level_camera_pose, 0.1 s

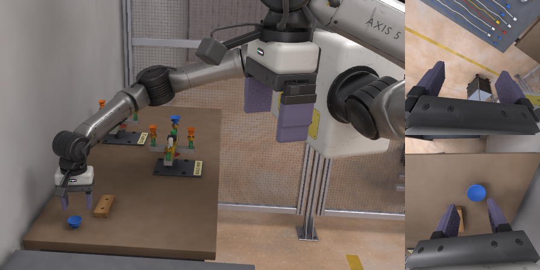R -323 668 1034, 1 100 0, -99 1 -12, 53. L 101 204 537, 0 100 0, -29 0 96, 94. Base. Camera 1592, 1 40 92, 100 -4 0
R419667508501600500401501488053 L525551384500600500471500596094 B500500500

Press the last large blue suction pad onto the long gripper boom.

R417671506500600500401500488053
